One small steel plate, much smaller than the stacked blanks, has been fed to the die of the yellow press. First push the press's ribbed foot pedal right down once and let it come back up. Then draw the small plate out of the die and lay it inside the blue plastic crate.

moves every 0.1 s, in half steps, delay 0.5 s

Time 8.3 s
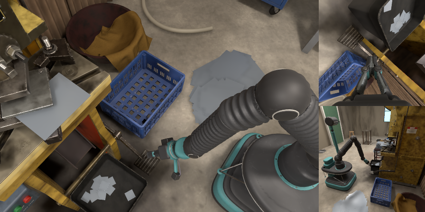C562 R501741325432572513428438469000e574606314

R464364484496530553530
R463364482496530553500
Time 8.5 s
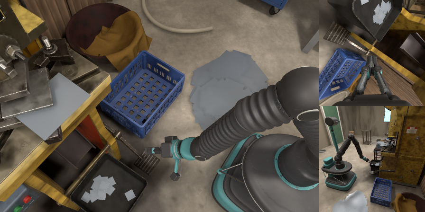C562 R499726324422559520437425478000e581601311

R465364481497530550500
R464366484497526544500
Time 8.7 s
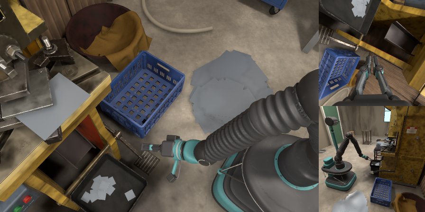C562 R496712323416545528449415486010e587597307

R458368486496522536500
R447372496498516524500
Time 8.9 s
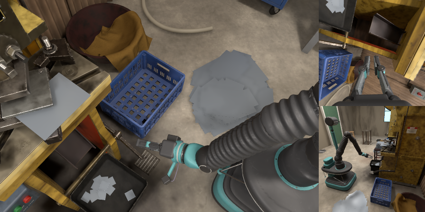C562 R492698321412531537464407492010e591595304

R436386507499508515500
R428416525
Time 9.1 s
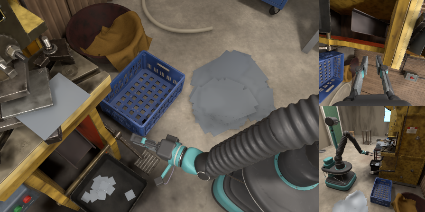C562 R489684320413515546481402496038e593594301

R429446533
R444474532
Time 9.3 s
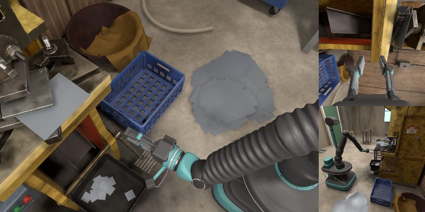C562 R485670318416504554495400499040e595593300

R463490522
R483498513
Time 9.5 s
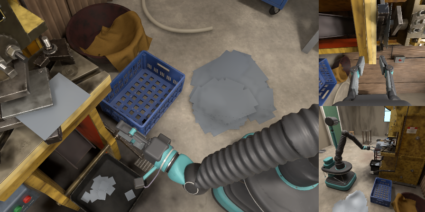C562 R477654318419497558503400500040e596593300

hold
R500502500500500500500
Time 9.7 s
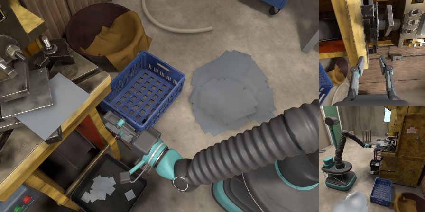C562 R471649321419497559504400500040e594594302

hold
hold
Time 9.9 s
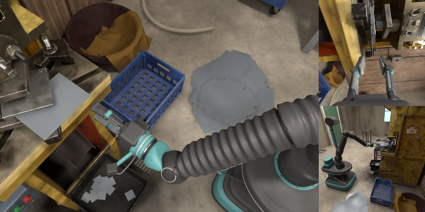C562 R466646324419497559504400500040e592595303

R488498509
R473498519500500500496
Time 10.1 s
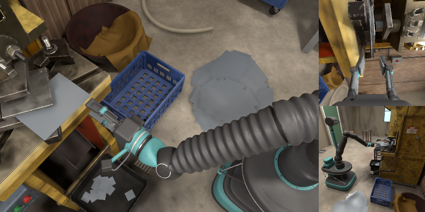C562 R465646325419496558504400500040e591595303

R462500529
R459498532500500500490
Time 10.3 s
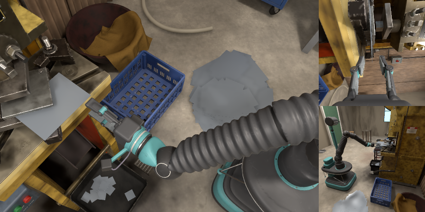C562 R465646325419497558504400500040e591595303

R458498531
R461496527501500502485
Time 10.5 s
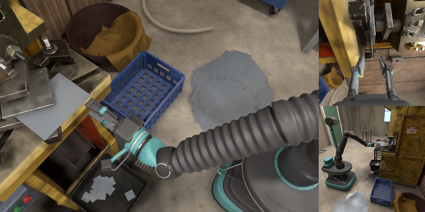C562 R464646325419497558504400500040e591595303

R472498521
R483500513
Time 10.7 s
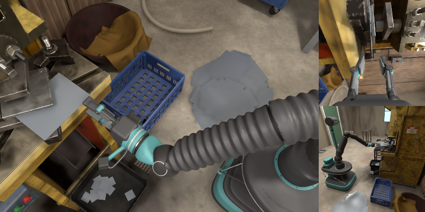C562 R461646327419497559504400500040e588597304

R492500507
hold
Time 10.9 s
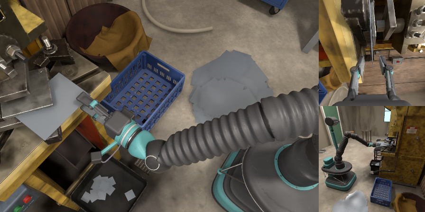C562 R456646331419497559504400500033e585598305

hold
R502498499500500500476
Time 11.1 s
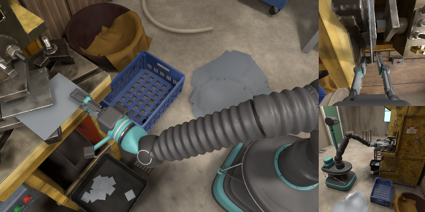C562 R452646333419496559504400500023e582600306

hold
hold
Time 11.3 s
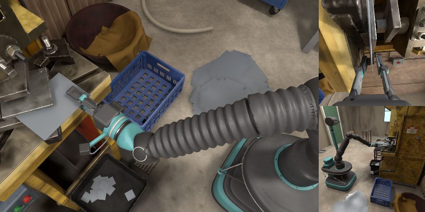C562 R451646334419496559505400499023e582600306

hold
hold
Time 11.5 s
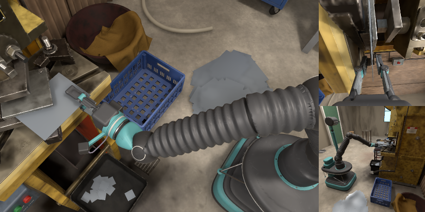C562 R451646335419496559505400499023e581600306

hold
hold
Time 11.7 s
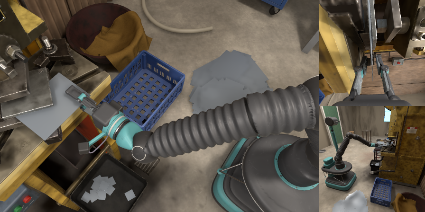C562 R451646335419496559505400499014e582600306

hold
R502500495500504500500
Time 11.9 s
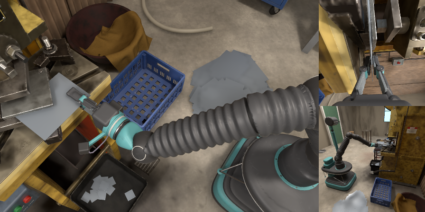C562 R451646335419496559504400499001e582600306

R503500490500508500500
R504500488498508501500
R506500487498508501500
R506500487500506500500
R506502487500506500500
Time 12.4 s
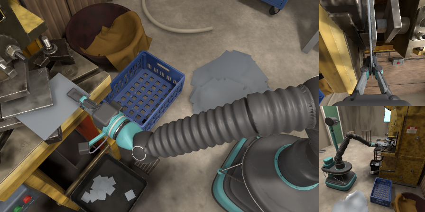C562 R451646334419496559504400499000e582600306

R507502485498506501500
R506502483498506501500
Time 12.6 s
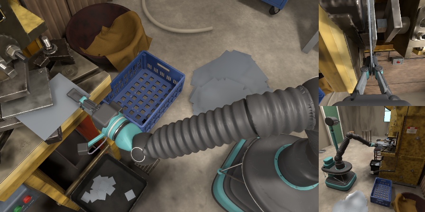C562 R451646334421496562504400499001e581601305

R506500483500506500500
R506500483500504500500
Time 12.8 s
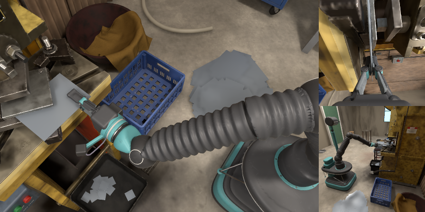C562 R451646334423496563504400499001e580601305

R506500481500504500500
R506500481500504500500
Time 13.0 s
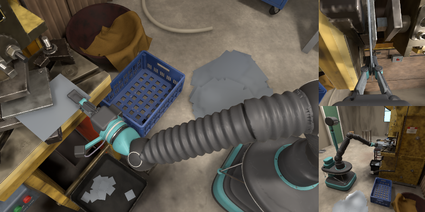C562 R451646333424496565504400499001e580602304

R506500481500504500500
R506500481500504500500
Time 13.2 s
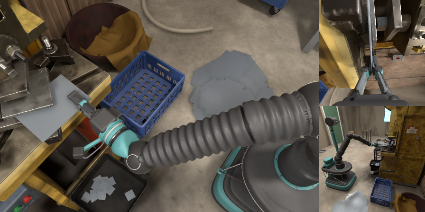C562 R452646332426496567504400499001e579602303

R506500481500504500500
R505500479498504501500
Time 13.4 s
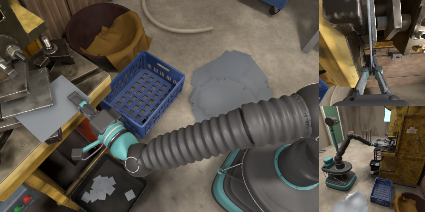C562 R452646332427496568504400499001e579603302

R506502481498504501500
R506500481500504500500
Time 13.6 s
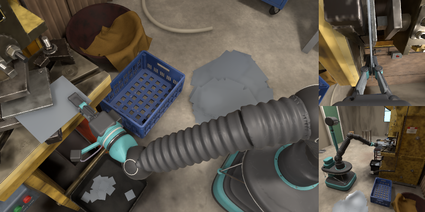C562 R452646331429496570504400499001e578603302

R506500481500504500500
R505500479500504500500
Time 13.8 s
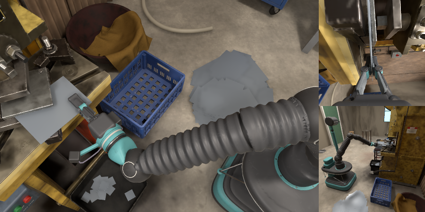C562 R452646330430496572504400499001e578604301

R505500479500504500500
R505500479500504500500
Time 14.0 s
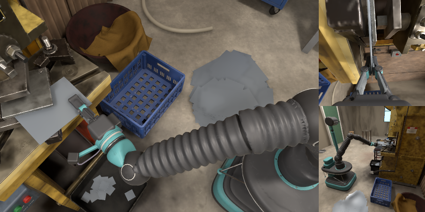C562 R453646329432497573504400499001e577604300

R505500479500504500500
R505502479498504501500
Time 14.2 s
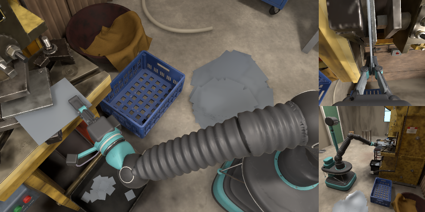C562 R453646328434497575504400499001e577605299

R504500477498504501500
R504500477500504500500
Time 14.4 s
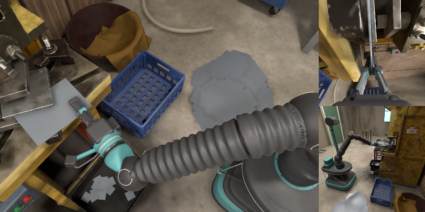C562 R453646328435497576504400499001e576605299

R504500477500504500500
R504500477500504500500
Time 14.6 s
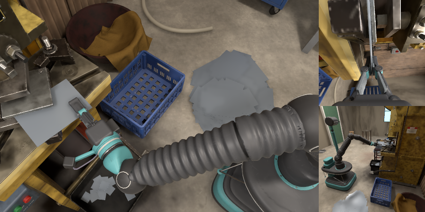C562 R453646327437497577504400499001e575606298

R504500477500504500500
R502500478500504500500
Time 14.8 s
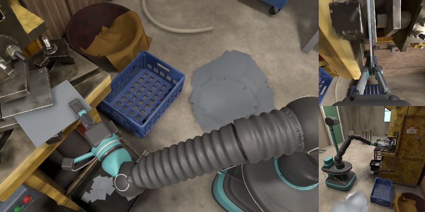C562 R453646326438497579504400500001e575607297

R502500478500504500500
R502500478500504500500
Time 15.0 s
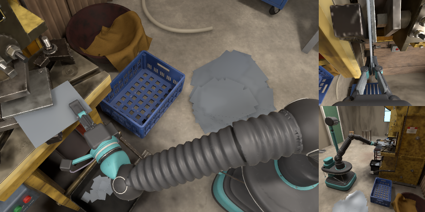C562 R453646325440497580504400500001e574607296

hold
hold
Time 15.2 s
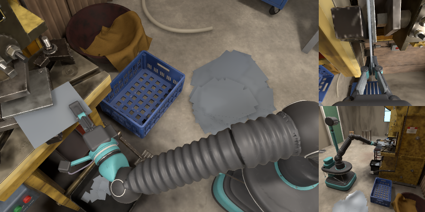C562 R453646325442497581504400500001e573608296

hold
hold
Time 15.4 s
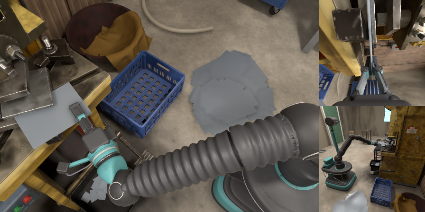C562 R454646324444497583504400499001e572609295

R502500489
R502500489500498500500
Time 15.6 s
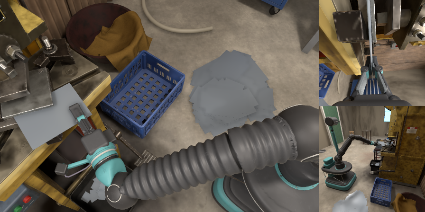C562 R454646323446497584504400499001e572610294

R501500487500500500500
R501500485500504500500
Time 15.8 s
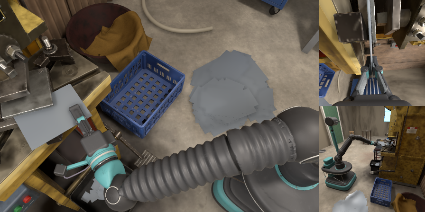C562 R454646323446497584504400499001e572610294

R502500482498504501500
R501502480498504501500
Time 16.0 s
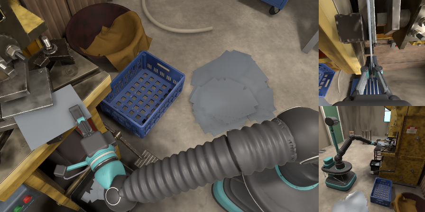C562 R454646322446497584504400499001e572610294

R501500480501504502500
R501500480501506502500
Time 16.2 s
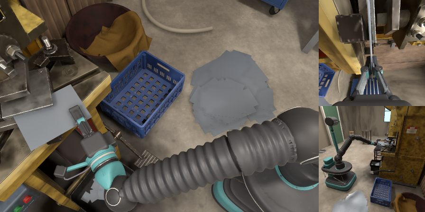C562 R454646322446497584504400499001e572610294

R501500480500506500500
R501500480500504500500
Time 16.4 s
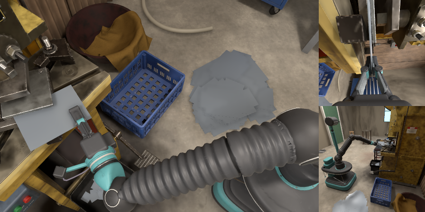C562 R454646321448498585504400499001e571611293

R501500478500504500500
R501500478500504500500
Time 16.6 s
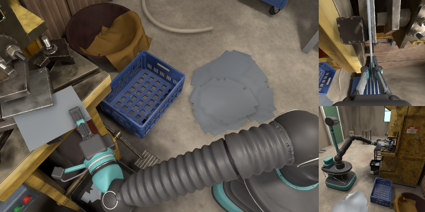C562 R454646321449498586504400500001e570612292

R501500478500504500500
R501500478500504500500
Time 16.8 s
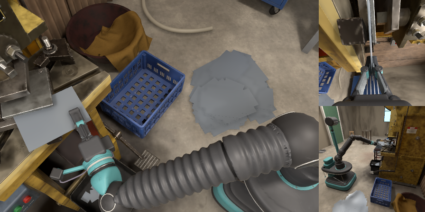C562 R454646320452497587504400499001e569613292

R500500477500504500500
R499500475500504500500
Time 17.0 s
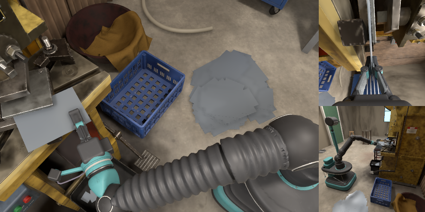C562 R454646319453497588504400499001e568614291

R499500475500504500500
R500500477500504500500
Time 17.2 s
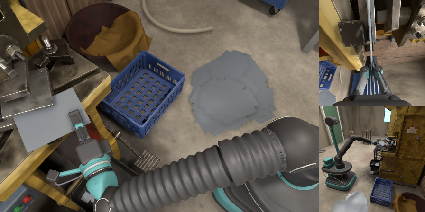C562 R454646319456498590504400499001e567615290

R499500475500504500500
R500500477500504500500
